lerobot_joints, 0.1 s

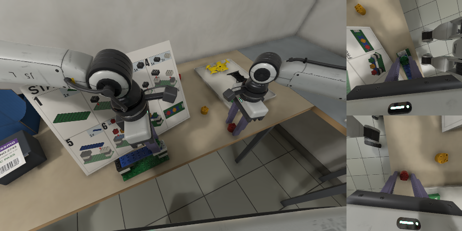R joints 76 56 -86 106 80 -85 -45, 440 -269 819, 0 0 -100, 99 10 0, 48. L joints 103 27 -105 118 -85 67 6, 359 27 892, 2 -17 -99, -99 -11 0, 30. Torso joints 329. Base. Head -6 52. Camera 145 -7 1291, 62 -6 -78, -10 -100 0
{"right_j1.pos": 75.8, "right_j2.pos": 55.7, "right_j3.pos": -85.8, "right_j4.pos": 106.0, "right_j5.pos": 80.2, "right_j6.pos": -85.3, "right_j7.pos": -45.4, "right_grip.pos": 37, "left_j1.pos": 103.2, "left_j2.pos": 26.6, "left_j3.pos": -104.9, "left_j4.pos": 118.2, "left_j5.pos": -84.8, "left_j6.pos": 67.0, "left_j7.pos": 5.9, "left_grip.pos": 24, "t1.pos": 329.0, "forward.pos": 0.0, "left.pos": 0.0, "turn_left.pos": 0.0, "pan.pos": -5.7, "tilt.pos": 51.6}

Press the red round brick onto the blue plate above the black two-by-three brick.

{"right_j1.pos": 75.7, "right_j2.pos": 55.7, "right_j3.pos": -85.8, "right_j4.pos": 106.0, "right_j5.pos": 80.1, "right_j6.pos": -85.2, "right_j7.pos": -45.4, "right_grip.pos": 12, "left_j1.pos": 103.0, "left_j2.pos": 26.6, "left_j3.pos": -105.0, "left_j4.pos": 118.1, "left_j5.pos": -84.9, "left_j6.pos": 67.0, "left_j7.pos": 5.8, "left_grip.pos": 13, "t1.pos": 329.3, "forward.pos": -0.1, "left.pos": 0.1, "turn_left.pos": 0.0, "pan.pos": -5.8, "tilt.pos": 51.6}
